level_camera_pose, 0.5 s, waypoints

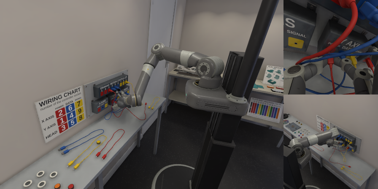R -180 575 1097, -60 44 67, 52 -42 74, 8, tips 0 -18 174, 30 96 176, 0 13 177, -30 95 176. Base. Camera 1523, 2 41 91, 100 -6 0
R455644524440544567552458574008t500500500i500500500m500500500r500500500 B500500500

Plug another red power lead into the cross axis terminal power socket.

R453644525440544567552458574000t500527486m500458472
